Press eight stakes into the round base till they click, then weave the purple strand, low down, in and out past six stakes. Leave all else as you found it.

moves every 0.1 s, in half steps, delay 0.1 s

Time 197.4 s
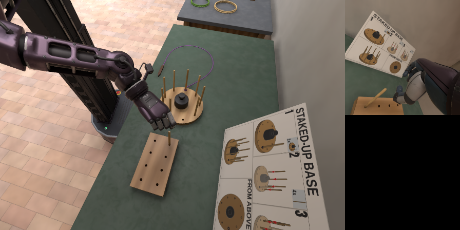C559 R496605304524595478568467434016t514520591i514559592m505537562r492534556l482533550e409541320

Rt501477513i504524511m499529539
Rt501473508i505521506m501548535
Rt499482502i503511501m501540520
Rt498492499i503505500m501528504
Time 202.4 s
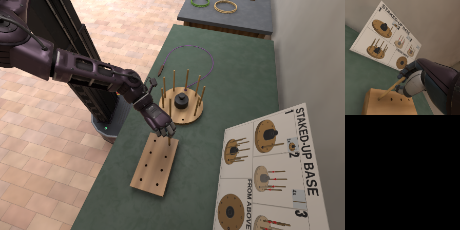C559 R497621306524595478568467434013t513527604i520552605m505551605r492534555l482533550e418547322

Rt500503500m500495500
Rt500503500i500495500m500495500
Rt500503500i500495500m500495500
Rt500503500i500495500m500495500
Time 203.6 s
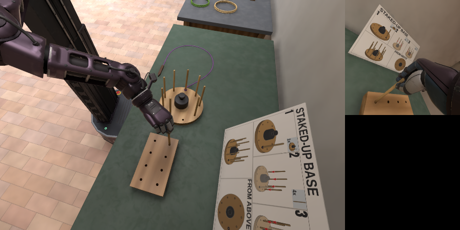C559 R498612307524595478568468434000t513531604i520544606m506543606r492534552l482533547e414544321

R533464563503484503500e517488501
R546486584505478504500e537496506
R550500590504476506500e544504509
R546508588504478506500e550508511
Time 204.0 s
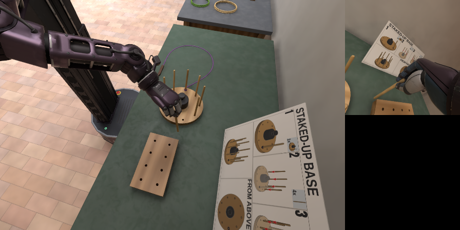C559 R506608322523596483577472443000t513531604i520544606m506543606r492534552l482533547e420543322

R539508579505480504500e547506512
R529512557503484503500
R518520539501490503500
R508524521
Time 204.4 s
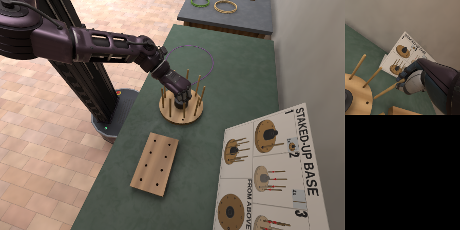C559 R512611334522597488584475452000t513531604i520544606m506543606r492534552l482533547e428544324

R504524511
R500514504
hold
hold
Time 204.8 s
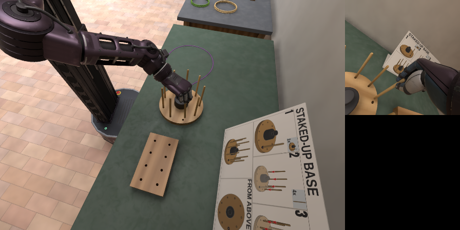C559 R513614335522597488584475452000t513531604i520544606m506543606r492534552l482533547e429546325

R499498502
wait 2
R497500501
R496504500
R494508499
R492508499
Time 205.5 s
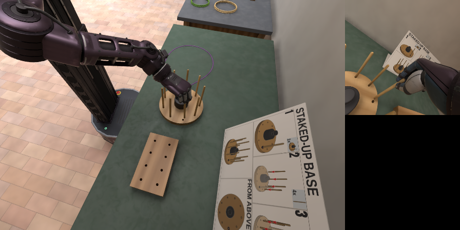C559 R512615335522597488584475452000t513531604i520544606m506543606r492534552l482533547e429546325

R491508500
R493510501
R497512501
R499512502
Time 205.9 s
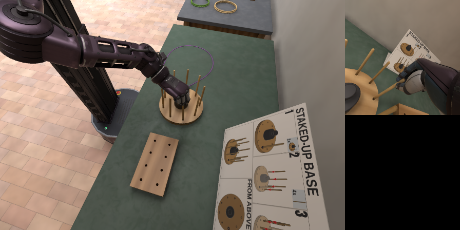C559 R511617334522597488584475452000t513531604i520544606m506543606r492534552l482533547e428547325

R501510503
R502510505499500502500
R504510506497500503500
R504510506496500505500
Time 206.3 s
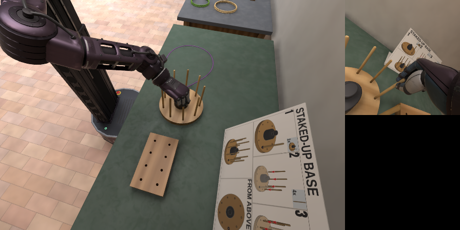C559 R511620335521597487584475452000t513531604i520544606m506543606r492534552l482533547e430548326

R504508506
R502508505498500504500
R501510503
R499512502
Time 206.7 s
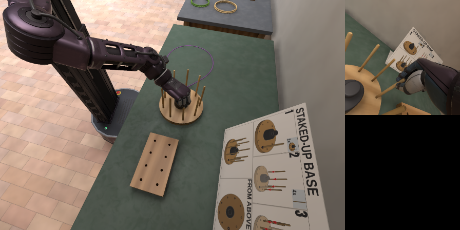C559 R512622335519597486585477453000t513532604i520544606m506543606r492534552l482533547e432549326

R499498502
hold
Rt501504499i500496499r500501499
hold
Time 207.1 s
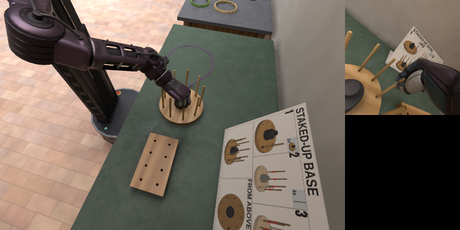C559 R512622335519597486585477453000t513532604i520545606m506542606r492534552l482533547e432549326

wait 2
Rt500503499i499497499
Rt500501500i499499500m500499500
Rt500499500i500501500m500501500
Rt500496500i500504500m500504500
Rt500494500i500505500m500506500
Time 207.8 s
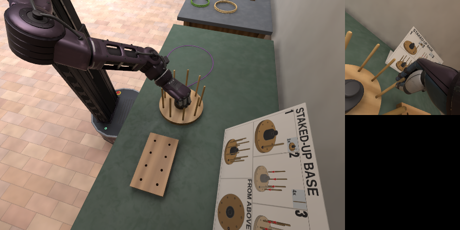C559 R512622335519597486585477453000t513532604i521546607m506543606r492535551l482533547e432549326

Rt500483500i500517498m501523500r500500502l500500501
Rt499486500i498519497m500523498l500499502
Ri498513498m499518498r500500503l501499502
Ri499504500m499504499l500500501
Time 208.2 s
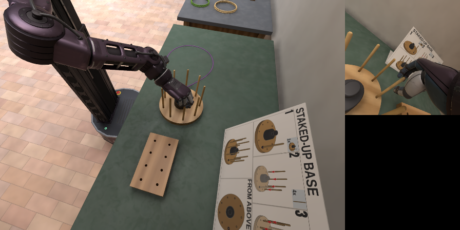C559 R512622335519597486585477453034t513517604i521563604m506564605r492535553l482533548e432549326

Rm500498501l501500501
Ri500498501r500500501l500500501
hold
Rl500500501
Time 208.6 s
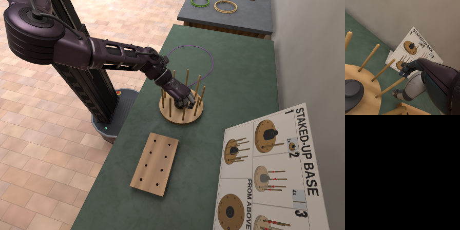C559 R512622335519597486585477453036t512515604i520564605m506564605r492535554l482532549e432549326

Rr500499501
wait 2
R499486502
R499468502
R497442501
R497428503
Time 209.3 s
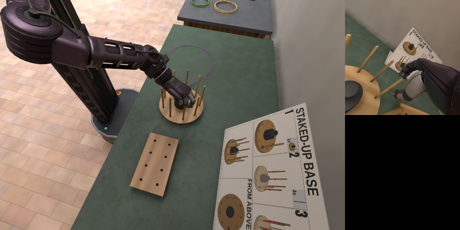C559 R512619335519597486585477453036t512515604i520563605m506564605r492534555l482532550e431548326

R499436502
R501454503
R501476503
hold
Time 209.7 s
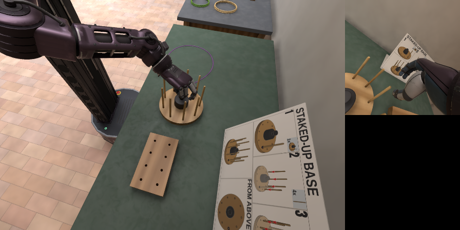C559 R512606335519597486585477453036t512515604i520563605m506564605r492534555l482532550e427543324

R499498502
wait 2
Rt500499500i500501500m500499500
Rt500494501i499508501m499492497
Rt500485501i496517501m499479483
Rt500478500i494520500m499474466
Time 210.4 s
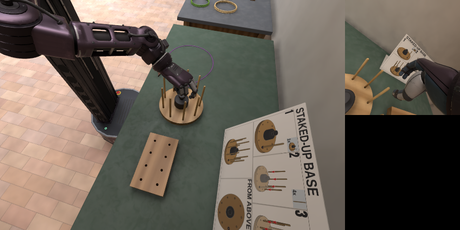C559 R512606335519597486585477453039t512512605i519568606m505559603r492534555l482532550e427543324

Rt500480498i495518497m500482466
Ri498510498m501494475
Ri498505498
Rm500500495
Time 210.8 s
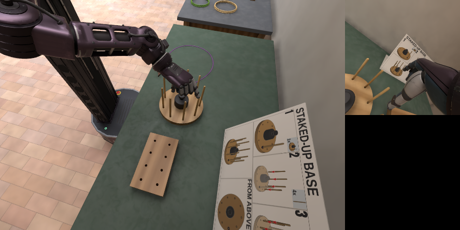C559 R512606335519597486585477453060t512491604i514589604m505537566r492534555l482532550e427543324

hold
hold
Ri500503499
hold
hold
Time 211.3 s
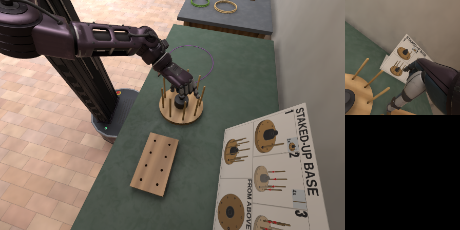C559 R512606335519597486585477453060t512490603i513587605m505537563r492534555l482532550e427543324

hold
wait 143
R494500513501498498500t500505501i500497501
R490500526503498499500t500517501i500488501
R482500549507496499500i500488501
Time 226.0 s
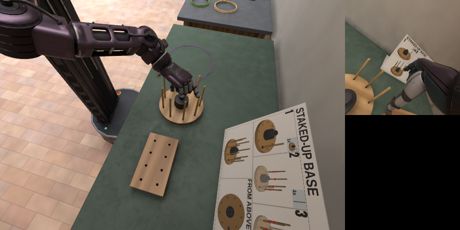C559 R511606337519597487585477453052t512495604i513584605m505537563r492534555l482532550e427543324

R475502570513494501500t500513500i500489500
R468504586515492500500t500512500i500490500e502500501
R464502596517492501500t500513500i500489500e507502503
R464502600517492501500t500507500i500489500e513506506
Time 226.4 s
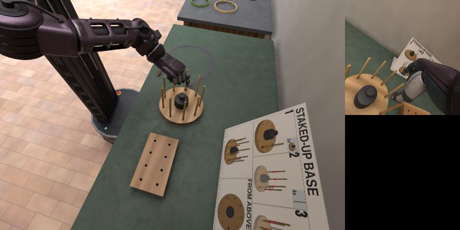C559 R506607351520598496587480455030t512511604i513571606m505537563r492534555l482532550e427544324

R462504604517490501500i500495500e518510508
R463504602517490501500t500502500i500495500
R464504600517492501500
R464506600517492501500t500503500i500494499m500500499r500500499l500500499
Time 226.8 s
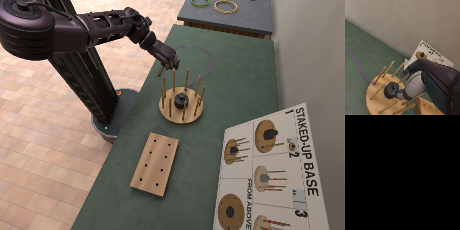C559 R498607374519598510590487459020t512517604i513561606m505536562r492534555l482532550e432546326

R464508600518490499500i499499500m501500500r499500500l500501500
R462518599520490500500t500501500e533528519
R464532591522490501500i500501500m500500501r500500501
R470556577519490502500
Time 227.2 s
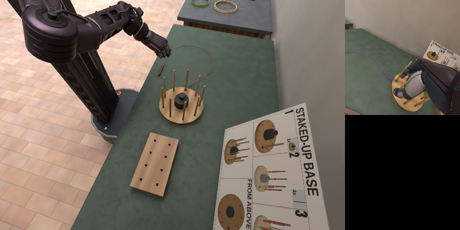C559 R491610392518596522592491463017t512519604i512560606m506536562r491534555l482533550e437551329

R476578559519490502500l500499500
R480592544518490499500e498556519
R483598534518492499500e492554518
R484594526515492500500e490550517
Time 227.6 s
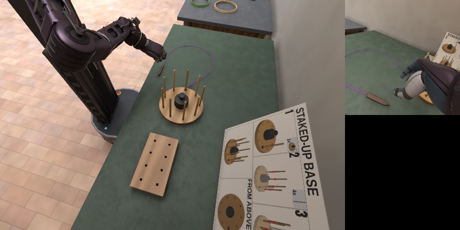C559 R486628404516592537595496469017t512519605i513560605m505536563r492534556l482532550e440564335

R486584522515492500500e488546517
R491560516511494500500
R493540510
R498518505503500499500
